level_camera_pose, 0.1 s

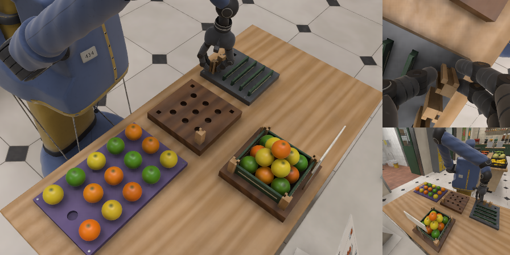R 162 899 1055, -3 100 4, -95 -5 29, 24, tips 0 -24 176, 15 22 178, -15 22 178. Base. Camera 945, 6 77 63, 100 -8 0
R540725514497600504405495529024t500500500i500500500m500500500 B500500500

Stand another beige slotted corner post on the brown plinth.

R540725514497600504405495529016t500501500i500498500m500498500
